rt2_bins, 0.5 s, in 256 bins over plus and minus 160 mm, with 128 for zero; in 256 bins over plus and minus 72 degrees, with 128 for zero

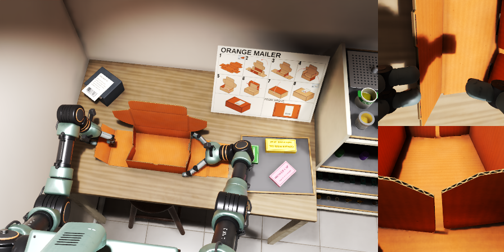R 554 -119 24, 3 91 -41, 100 -2 3, 126, tips 0 -86 138, 12 84 140, -12 81 141. L 547 212 70, 1 -25 -97, -4 -97 25, 41, tips 0 32 130, 12 -27 129, -12 -26 129. Base. Camera 41 -193 1398, 42 5 -91, 12 -99 0

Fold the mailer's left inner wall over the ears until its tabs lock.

0 128 128 128 128 128 128 0 128 128 128 128 128 128 128 128 128 128 128 128 128 128 128 160 128 128 128 128 126 129 128 125 129 128 128 128
